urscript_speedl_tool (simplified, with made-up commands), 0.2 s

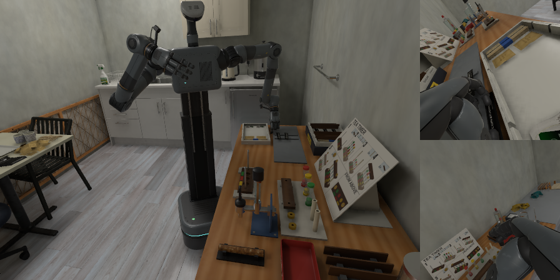R -99 114 977, 80 55 24, 27 2 -96, 96, tips 17 -13 122, 29 106 123, 6 107 125, -18 107 121. L 405 656 1570, 0 100 0, 6 0 100, 25, tips 17 -18 108, 27 -75 109, 6 -44 75, -13 -41 66. Base. Camera 662, -3 41 91, 100 6 0

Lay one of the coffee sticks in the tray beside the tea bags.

right: speedl(in_tool([0.000, 0.000, 0.000, 0.00, 0.00, 0.00]), a=5)
right: rq_move(0)
right: set_thumb([0.000, 0.000, 0.000])
right: set_index([0.000, 0.000, 0.000])
right: set_middle([0.000, 0.000, 0.000])
right: set_ring([0.000, 0.000, 0.000])
left: speedl(in_tool([-0.037, 0.003, -0.011, 0.00, 0.00, 0.00]), a=5)
left: rq_move(188)
left: set_thumb([0.000, 0.000, 0.000])
left: set_index([0.000, 0.000, 0.000])
left: set_middle([0.000, 0.000, 0.000])
left: set_ring([0.000, 0.000, 0.000])
set_base([0.000, 0.000, 0.00])
